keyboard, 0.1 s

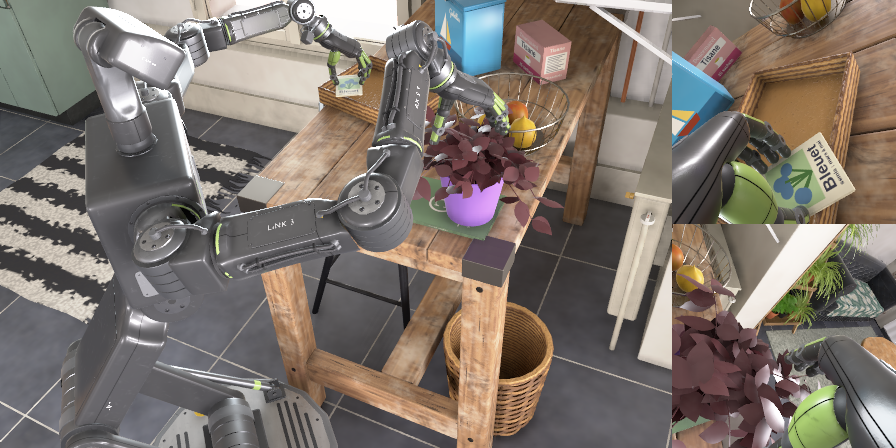R 165 676 1005, 0 100 0, 96 0 29, 96, tips 15 -12 123, 21 106 124, 4 106 125, -13 107 122, -28 104 102. L -53 859 1558, -1 100 1, -100 -1 2, 52, tips 15 -14 125, 21 -80 126, 4 -82 125, -12 -76 121, -28 -78 110. Camera 949, -7 66 75, 99 10 0

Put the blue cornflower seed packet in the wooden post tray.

L> d5 w9 q4 x15
